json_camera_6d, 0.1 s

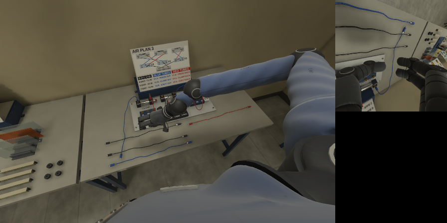R -120 81 781, -64 41 65, -73 -7 -68, 24, tips 0 -24 158, 15 23 160, -15 23 160. Base. Head -16 53. Camera 830, 0 -59 -80
{"arm": {"position": [-0.120, 0.081, 0.781], "rotation": [0.237, 0.910, -0.341, -0.728, -0.066, -0.682], "gripper": 0.024, "thumb": [0.000, -0.024, 0.158], "index": [0.015, 0.023, 0.160], "middle": [-0.015, 0.023, 0.160]}, "base": [0.000, 0.000, 0.000], "head": [-0.287, 0.929]}

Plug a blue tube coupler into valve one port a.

{"arm": {"position": [-0.149, 0.103, 0.770], "rotation": [0.480, 0.855, -0.195, -0.681, 0.223, -0.697], "gripper": 0.024, "thumb": [0.000, -0.024, 0.158], "index": [0.015, 0.023, 0.160], "middle": [-0.015, 0.023, 0.161]}, "base": [0.000, 0.000, 0.000], "head": [-0.286, 0.929]}
